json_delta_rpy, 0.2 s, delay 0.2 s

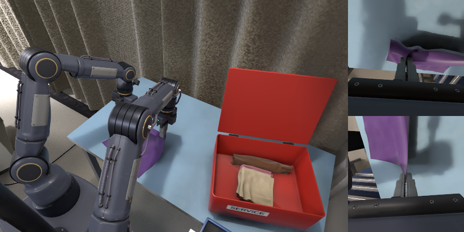R 499 -5 129, -23 -4 -97, 96 13 -23, 2. L 462 200 129, -23 -4 -97, 15 -99 0, 2. Base. Camera 66 -437 868, 53 45 -72, 65 -76 0

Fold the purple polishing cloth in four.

{"right": {"position": {"x": 14.3, "y": 1.6, "z": -3.9}, "rotation": {"roll": -0.2, "pitch": 0.3, "yaw": 0.0}, "grip": 0.00}, "left": {"position": {"x": 14.4, "y": 2.6, "z": -4.1}, "rotation": {"roll": -0.2, "pitch": 0.3, "yaw": 0.0}, "grip": 0.00}}
